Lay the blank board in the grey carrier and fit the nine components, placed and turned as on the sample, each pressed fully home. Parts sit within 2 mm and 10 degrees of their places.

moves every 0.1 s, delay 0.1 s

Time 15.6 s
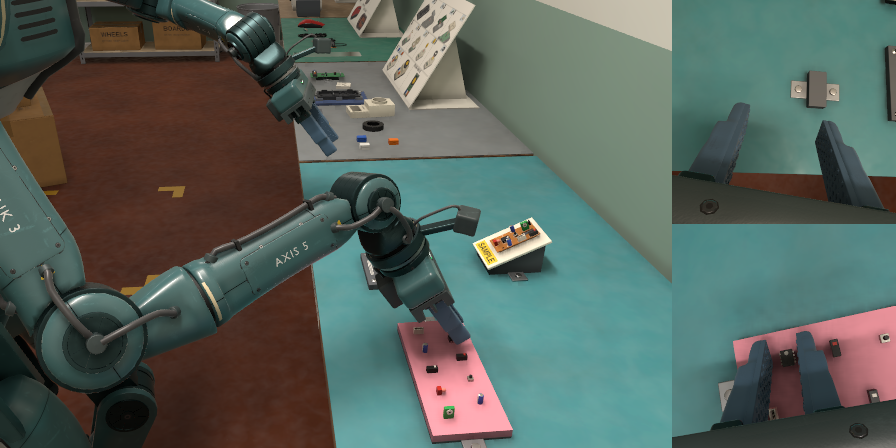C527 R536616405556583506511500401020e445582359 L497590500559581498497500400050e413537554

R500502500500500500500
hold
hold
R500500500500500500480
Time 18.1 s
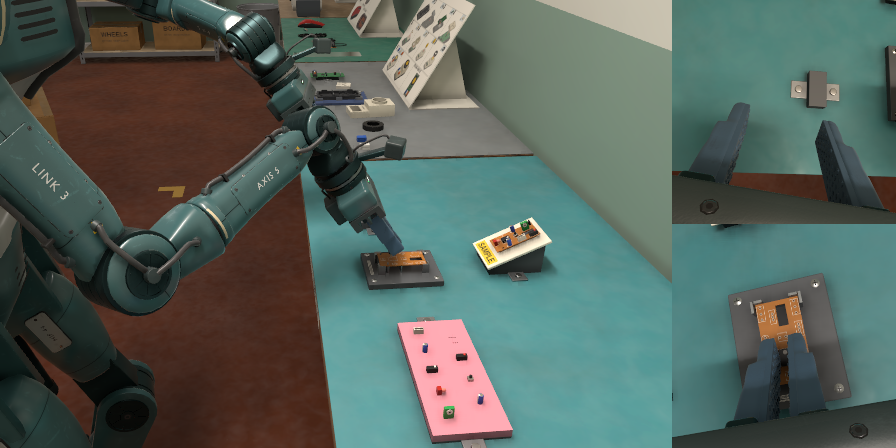C527 R520611448556583506511500401008e445582387 L497591500559581498497500400050e413537553

hold
hold
R501502500
R501503501
R501502501
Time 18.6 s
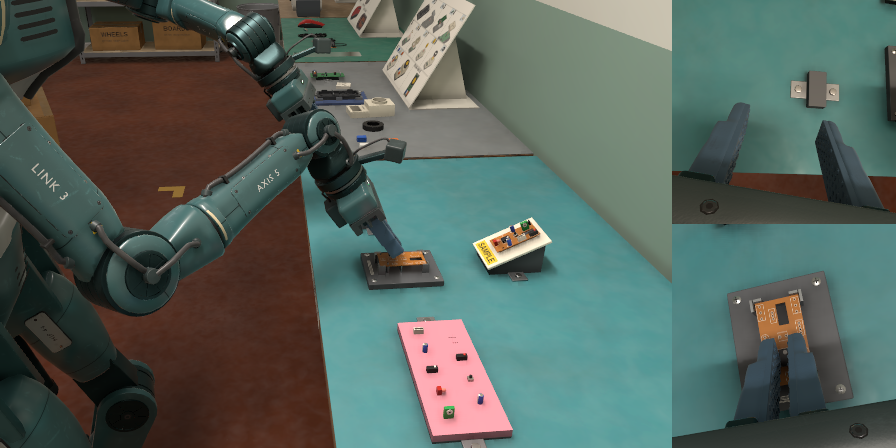C527 R520612449556583506511500401008e445582387 L497590500559581498497500400050e413537554

R500501500
R500502500
R500503500
hold
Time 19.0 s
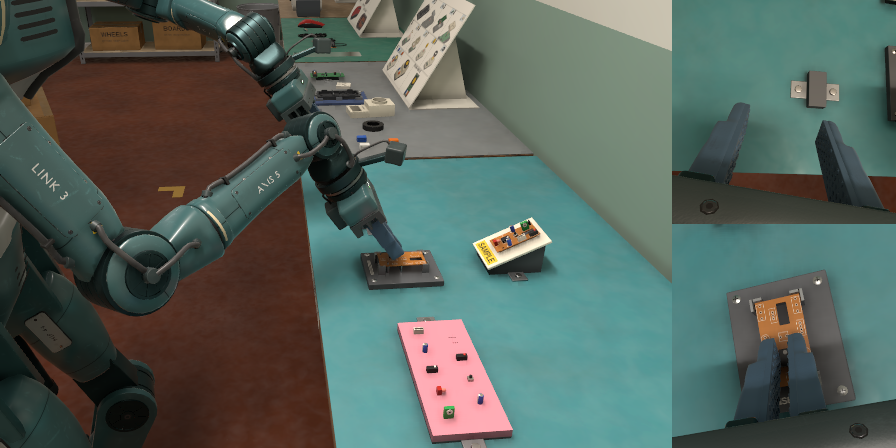C527 R521613449556583507511500401008e445582387 L497590500559581498497500400050e413537554

R500501500
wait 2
R500503500
R500506500
R499509499
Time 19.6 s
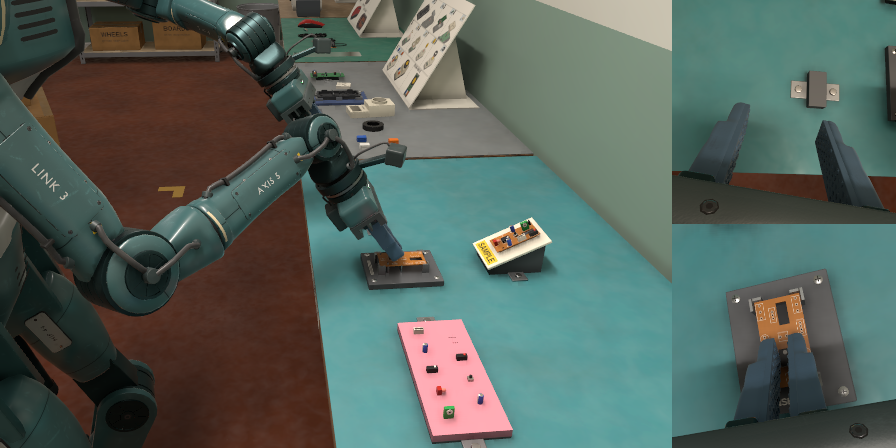C527 R521613449556582507511500401008e445582387 L497590500559581498497500400050e413537554

R499511499
R499512499 L501501500
R499510500
R499507500499501502500
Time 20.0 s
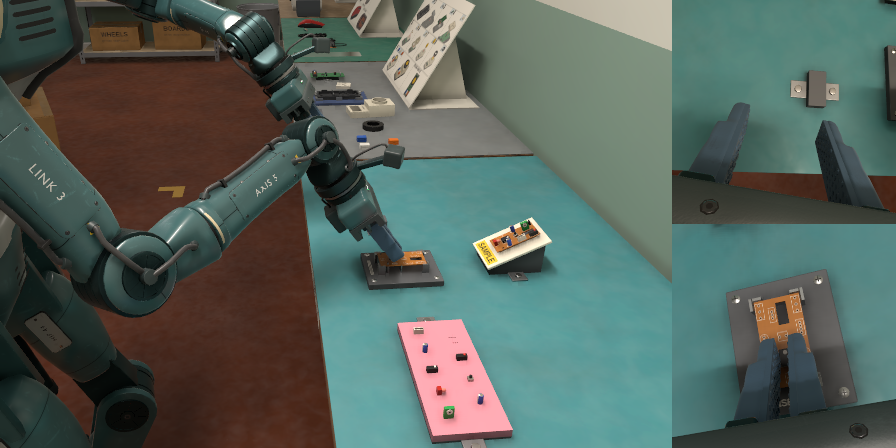C527 R521614449557582507511501401008e444583387 L497590500559581498497500400050e413537553

R499503500
R499500500
R500498500
R500497500
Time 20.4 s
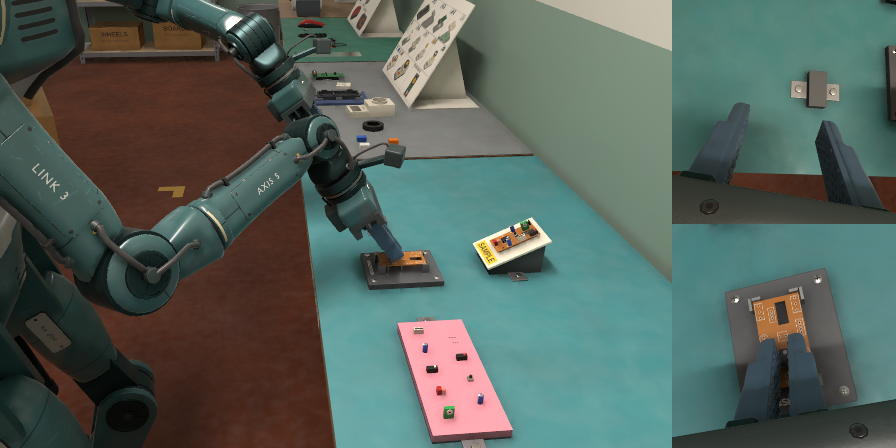C527 R521614449556583506510500401008e445582387 L497591500559581498497500400050e413537553

hold
hold
hold
R500502500
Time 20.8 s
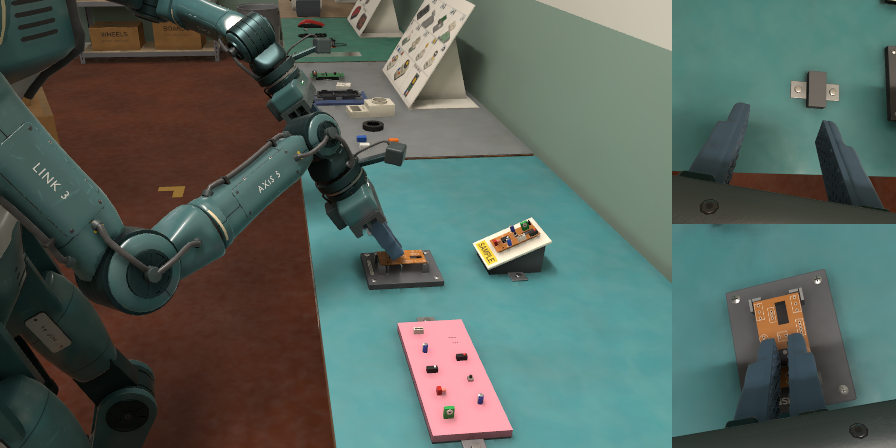C527 R521613449556583506510500401008e445582387 L497590500559581498497500400050e413537553

R500504500500500500510
R500503500500500500505
hold
hold
